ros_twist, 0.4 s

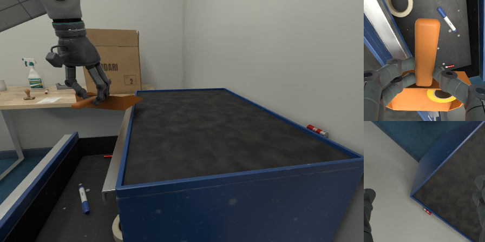R 528 -112 1260, 0 0 -100, 0 100 0, 126, tips 0 -75 146, 12 74 147, -12 74 147. L 516 391 1037, 18 10 -98, -39 92 2, 17, tips 0 17 145, 12 -17 146, -12 -17 146. Camera 262 -63 1159, 77 52 -37, 56 -83 1

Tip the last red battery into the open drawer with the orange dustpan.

right_twist: {linear: {x: 0.000, y: 0.000, z: 0.000}, angular: {x: 0.00, y: 0.00, z: 0.00}}
right_gripper: {position: 0.126}
right_thumb: {thumb_x: 0.000, thumb_y: 0.000, thumb_z: 0.000}
right_index: {index_x: 0.000, index_y: 0.000, index_z: 0.000}
right_middle: {middle_x: 0.000, middle_y: 0.000, middle_z: 0.000}
left_twist: {linear: {x: 0.086, y: -0.211, z: 0.001}, angular: {x: 0.00, y: -0.02, z: -0.71}}
left_gripper: {position: 0.003}
left_thumb: {thumb_x: 0.000, thumb_y: 0.000, thumb_z: 0.000}
left_index: {index_x: 0.000, index_y: 0.000, index_z: 0.000}
left_middle: {middle_x: 0.000, middle_y: 0.000, middle_z: 0.000}
